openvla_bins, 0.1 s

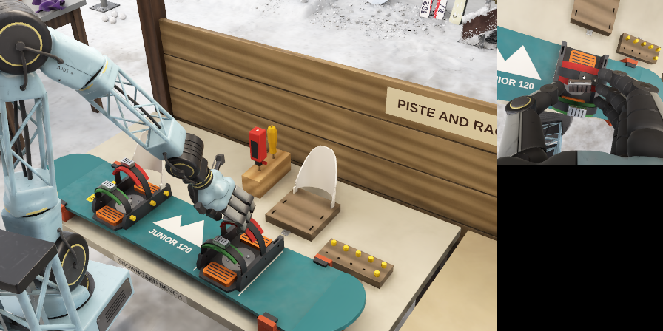R -51 135 1590, 35 57 75, 88 9 -48, 57, tips 0 -41 176, 30 39 178, 0 39 178, -30 39 178. Base. Camera 1239, -6 -81 -58

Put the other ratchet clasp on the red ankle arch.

128 128 128 128 128 128 89 128 131 128 128 126 128 128 126 128 128 125 128 128 128 128
